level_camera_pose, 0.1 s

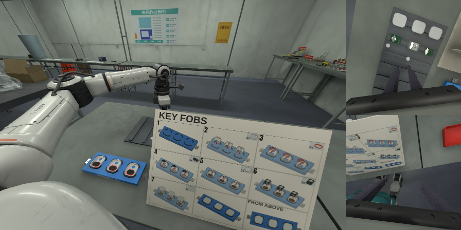R 292 189 2, 0 100 0, 85 0 -53, 128. L -47 379 479, 0 100 -2, 23 -2 -97, 27. Base. Camera 1261, 0 57 82, 100 0 0
R573547250500600500585500447128 L488595370500600498523498403027 B500500500

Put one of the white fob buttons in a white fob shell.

L499595379500600500499500400027
